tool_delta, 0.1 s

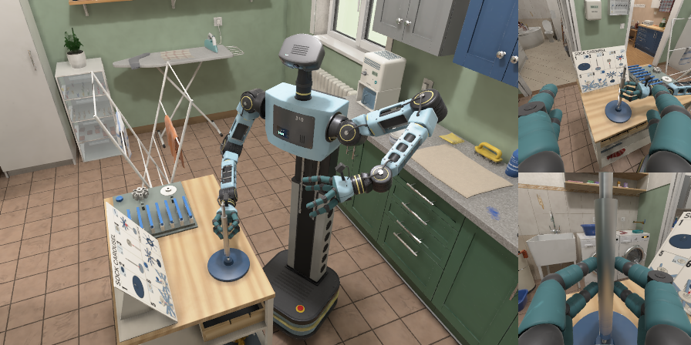R -131 979 1016, 3 0 -100, -100 0 -3, 15, tips 19 -14 131, 19 17 131, -19 17 131, -19 -14 130. L 154 734 921, -95 31 1, 1 0 100, 112, tips 19 66 131, 19 -66 131, -19 -66 131, -19 66 131. Base. Camera 1155, 0 57 82, 100 1 0

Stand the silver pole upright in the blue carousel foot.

R499500500500500500485t500521490i500465479m500466480r500531482 L500500500
